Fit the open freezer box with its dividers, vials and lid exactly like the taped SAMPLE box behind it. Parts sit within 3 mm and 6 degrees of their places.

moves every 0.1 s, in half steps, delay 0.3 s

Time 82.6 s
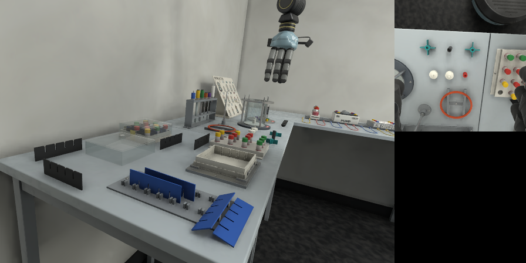C514 R584491481500600501454500411152t500408676i530590678m500590678r470590678e607314445

hold
R500506500
R500520500e499520501
R500536500e500536500
R500544500e501546499
R500540500e502542496
R500528500e502530496
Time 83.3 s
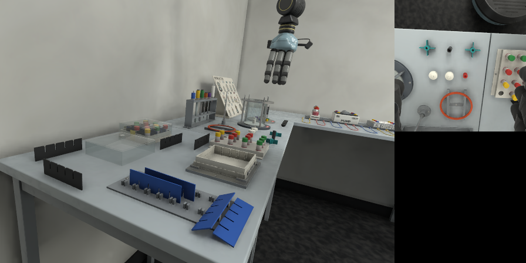C514 R584494481500600500454500411152t500408676i530590678m500590678r470590678e607316446

hold
hold
hold
hold
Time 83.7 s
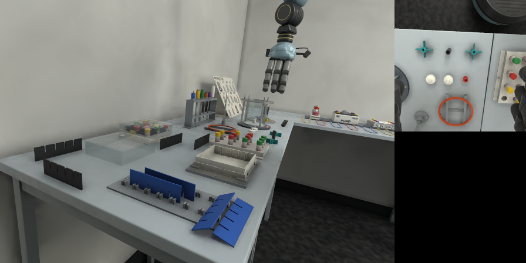C514 R584501481500600501454500411152t500408676i530590678m500590678r470590678e607325445

hold
hold
Ri500504498r500504498
Ri500515493r500515493
Ri500522489r500522489
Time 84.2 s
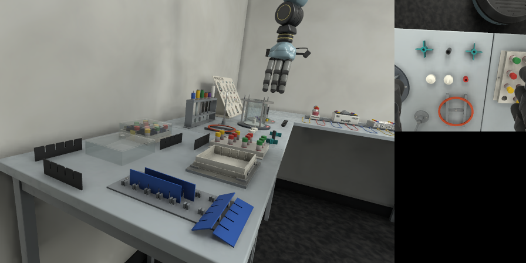C514 R584501481500600501454500411152t500408676i530590678m500590678r470590678e607324445

Ri500523487r500523487
Ri500518488r500518488
Ri500511491r500511491
Ri500508493r500508493
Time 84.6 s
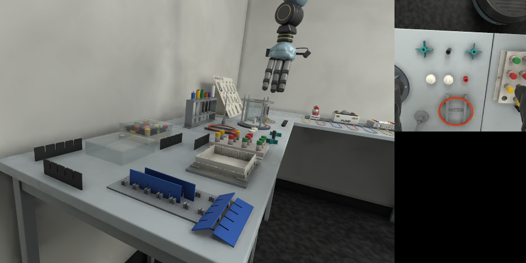C514 R584501481500600501454500411152t500408676i530610669m500590678r470610669e607325445

Ri500506494r500506494
R499500499t500501500m500499500
R481508488t500505500m500496500
R458520473i500501499m500495500r500501499
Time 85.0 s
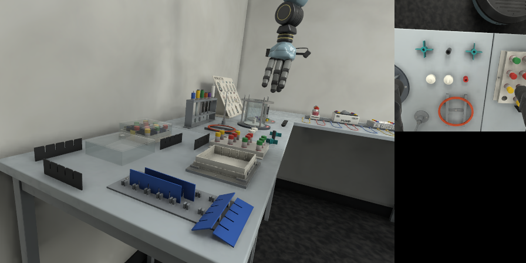C514 R584501481500600501454500411152t500407676i530621660m500590678r470621660e607325445

R429534456t500505500m500496500
R408544445t500504500m500496500
R396550434t500504500m500496500
R391552431t500504500
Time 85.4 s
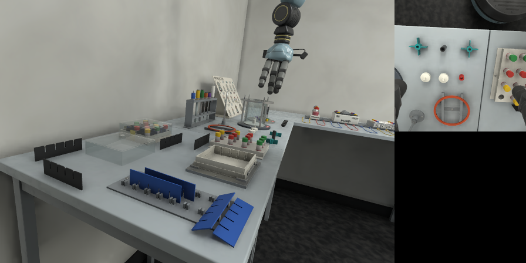C514 R579504478500600500454500411151t500412676i530624657m500586678r470624657e604326445

R389552433t500502501i500500501m500496501r500500501
R389550433499498501500t500498499m500501499
R389550433t500500499m500501500
R391552431t500506501i500496503m500490502r500496503
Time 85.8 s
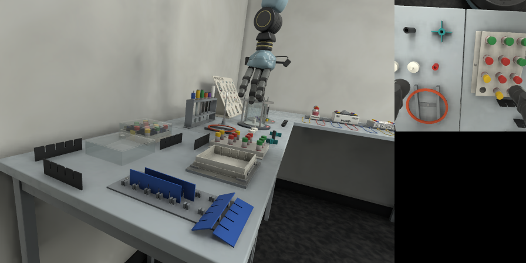C514 R555515463500600500454500411141t500417676i530625656m500581679r470625656e577335441

R389552433t500501500i500500499m500500499r500500499
R392552433499500501500t500503501i500500499m500497501r500500499
R401546440t500499499i500503498m500505498r500503498
R414540448m500503499
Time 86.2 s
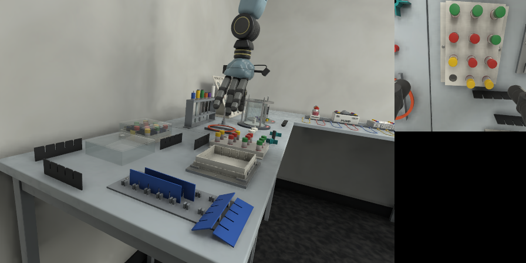C514 R532526450500600499455499411134t500419677i530622659m500576680r470622659e557345433

R433536458
R451534469
R475522484t500499500
R490508495
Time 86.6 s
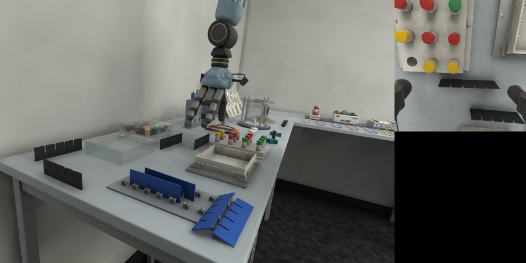C514 R515534440499600498454498411139t500418676i530626656m500580678r470626656e545353427

hold
hold
R497514508
R492530515e491532508
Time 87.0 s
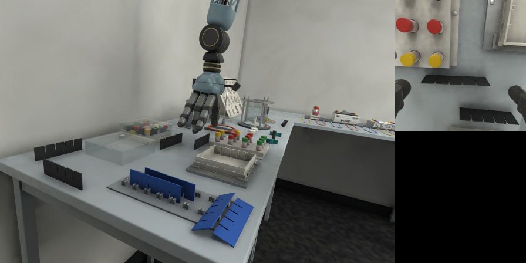C514 R510537436499600499455498411140t500417676i530624658m500580678r470624658e540357423

R492542515e488542511
R494540511e490540509
R500534506500498500500e493532507
R500524503
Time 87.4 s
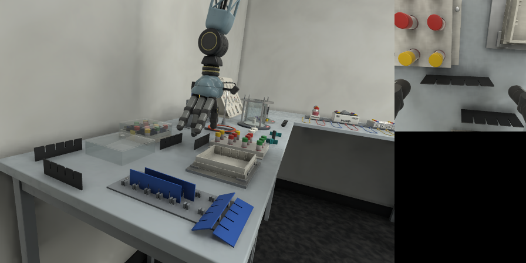C514 R509542439499600498455498411141t500417676i530624658m500580678r470624658e539363425

R500514500500500500500
R500504500
hold
hold
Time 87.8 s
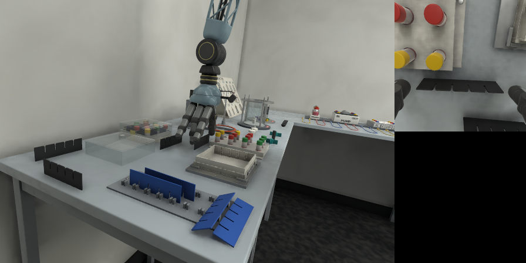C514 R509548439499600498455498411140t500417676i530624658m500580678r470624658e538367426

hold
Rt500503500i500503497m500495501r500503497
Rt500512503m500489502
Rt500512503i500503497m500489502r500503497
Rt500512503i500503497m500489502r500503497
Rt500508501m500489501
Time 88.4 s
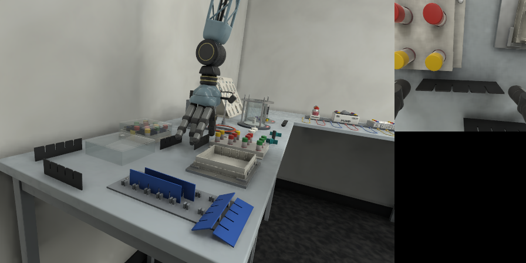C514 R509548439499600498455498411137t500418676i530625657m500579678r470625657e537368426

Rt500509501m500489501
Rt500511502i500503497r500503497
Rt500514502
Rt500517503i500503497r500503497
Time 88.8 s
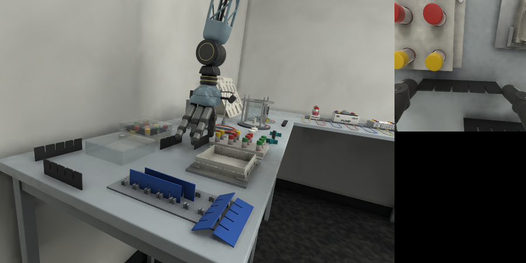C514 R509548439499600498455498411121t500427678i530625657m500571680r470625657e537368426

Ri500503497m500489502r500503497
Rt500516502
hold
hold
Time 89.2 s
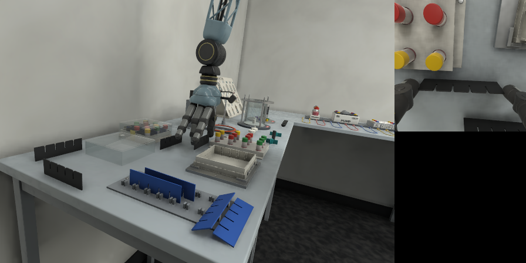C514 R509548439499600498455498411120t500430679i530626656m500573679r470626656e537368425

R499474499
R500448492
R506426468499500501500
R514426434496500501500
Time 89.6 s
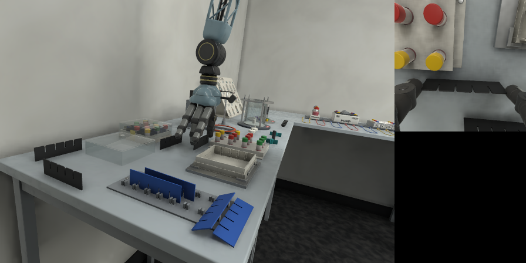C514 R509548439499600499455498411120t500433680i530627654m500576679r470627654e537368425

R517448402494500502500
R521478382493500501500
R523498378
R519500386496500501500
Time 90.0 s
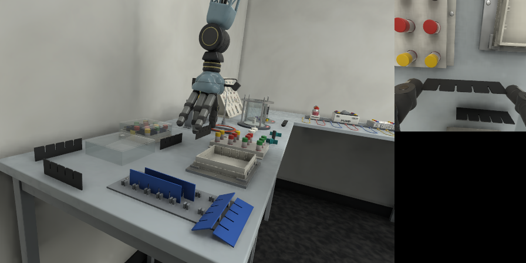C514 R510533431498600497455497411120t500433680i530627654m500576679r470627654e540352419

R519500401496500501500
R516502422496500501500
R508512452
R504522475
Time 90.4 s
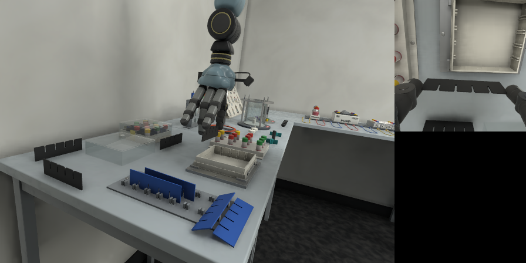C514 R514532409497600494455494411120t500433680i530627654m500576679r470627654e535350411

R502518493
hold
hold
hold
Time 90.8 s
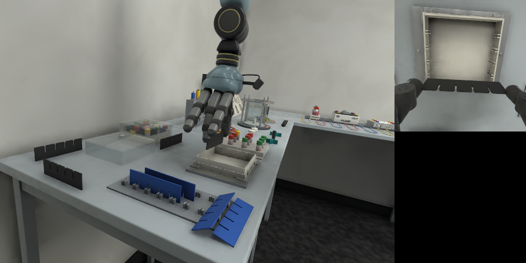C514 R516535398497600493455492411120t500433680i530627654m500576679r470627654e532351406

hold
R499502501
R500506503
R500510503
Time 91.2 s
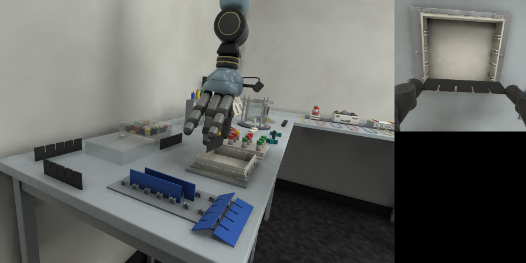C514 R516536397497600492455492411120t500433680i530627654m500576679r470627654e531352406

R501512501
R501510501
R504508504
R504508504504498499500
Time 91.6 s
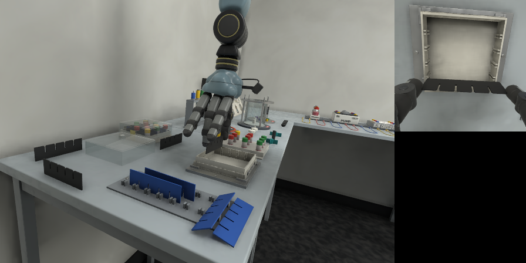C514 R516537398497600492455492411120t500433680i530627654m500576679r470627654e531353407

R503510500507498496500
R498510494512500495500
R495508494510500496500
R495508494506500498500
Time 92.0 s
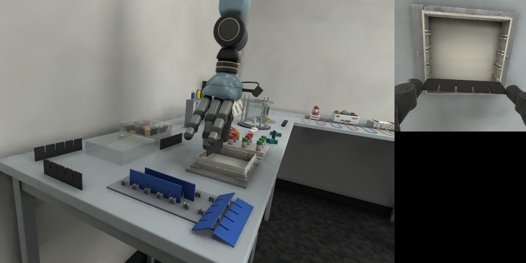C514 R517539399497600494456493411120t500434680i530627654m500577679r470627654e530355406

R499508499
R500510500
R500512500
R500514500
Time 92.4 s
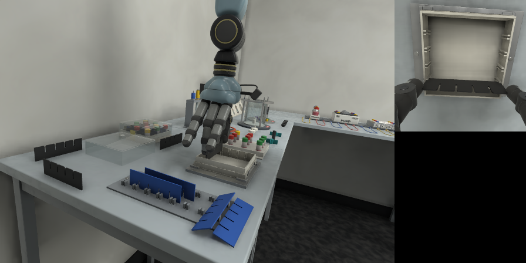C514 R516541398500600499455499411120t500434680i530627654m500577679r470627654e524357396

R500512500
R500508500
hold
hold
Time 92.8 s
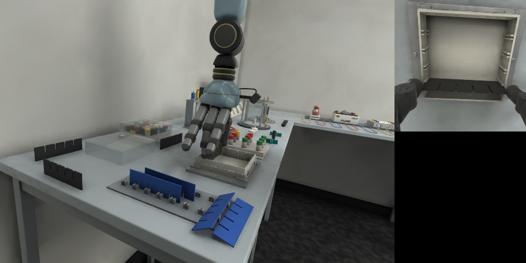C514 R516543398500600499455499411120t500434680i530627654m500577679r470627654e523359396

Rt500510501i500501499m500486502r500501499
Rt500504500m500494501
Rt500499500i500501500m500501500r500501500
hold
Rt500499500m500501500
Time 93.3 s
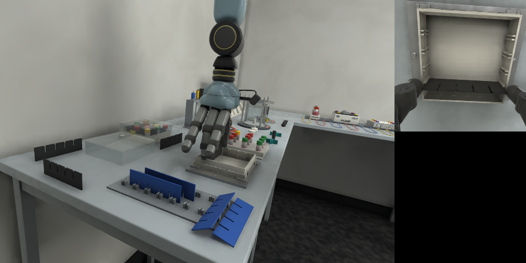C514 R516544398500600499455499411120t500434680i530627654m500577679r470627654e523360396

Rt500499500i500503497r500503497
Rt500498500m500502500
Rt500496501m500504501
Rm500503501
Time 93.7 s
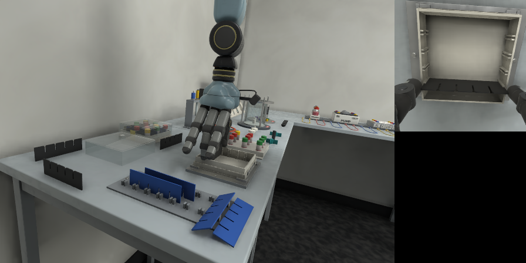C514 R516544398500600499455499411124t500432680i530622659m500579678r470622659e523360396

Rt500496500i500503497m500501500r500503497
Rt500492498i500502498m500499500r500502498
Rt500491496i500501499m500498499r500501499
R497488497t500491496
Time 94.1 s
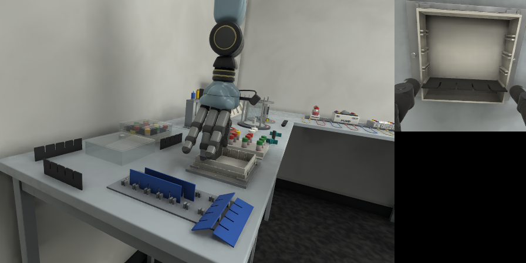C514 R516544398500600499455499411131t500428681i530624657m500583679r470624657e523360396

R489466494500502500500
R464460481500510500500
R428476465500526500500t500498499
R398496449500542500500
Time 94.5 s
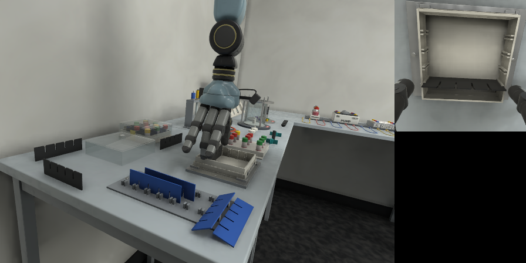C514 R515541397500600499455499411138t500419677i530623658m500580678r470623658e524357395

R384502442500554500500
R383500441500564500500
R383498441501570501500e465524389
R383500441501574501500
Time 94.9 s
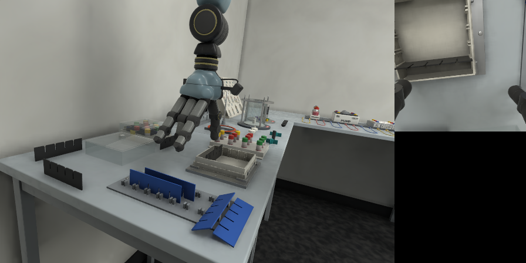C514 R500538390500600499437499422139t500418676i530623658m500580678r470623658e521355387

R382502439501576501500
R382500442501576501500
R384500442501576501500
R384500442501572501500
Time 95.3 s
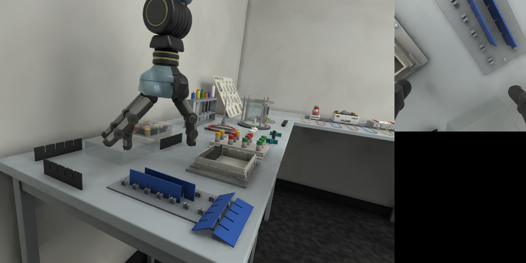C514 R476538378499600499407499463140t500418676i530623658m500581678r470623658e515360366

R386500444501566501500
R392500448501556504500
R405500453501544504500
R427506463500532503500
